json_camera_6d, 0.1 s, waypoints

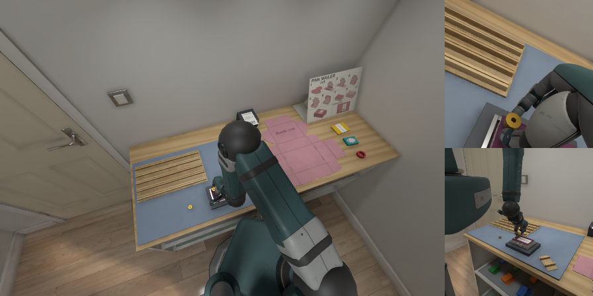R -41 217 911, -28 56 78, -19 -83 52, 9, tips 16 32 123, 16 66 125, 6 45 64. Base. Head 26 57. Camera 955, 0 -54 -84
{"arm": {"position": [-0.041, 0.217, 0.911], "rotation": [-0.939, 0.002, -0.343, -0.192, -0.831, 0.522], "gripper": 0.009, "thumb": [0.016, 0.032, 0.123], "index": [0.016, 0.066, 0.125], "middle": [0.006, 0.045, 0.064]}, "base": [0.000, 0.000, 0.000], "head": [0.456, 1.001]}

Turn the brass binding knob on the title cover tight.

{"arm": {"position": [-0.042, 0.216, 0.910], "rotation": [-0.715, 0.645, -0.268, -0.694, -0.609, 0.385], "gripper": 0.011, "thumb": [0.015, 0.029, 0.124], "index": [0.016, 0.067, 0.125], "middle": [0.006, 0.044, 0.074]}, "base": [0.000, 0.000, -0.001], "head": [0.454, 1.000]}
